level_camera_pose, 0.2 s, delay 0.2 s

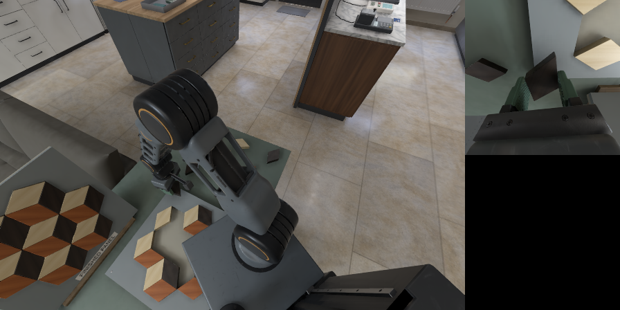R -235 680 335, 0 100 0, -31 0 -95, 51. Base. Camera 1600, 0 82 57, 100 0 0
R441670334500600500469500405051 B500500500

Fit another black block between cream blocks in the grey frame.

R446672312500600500457500410048
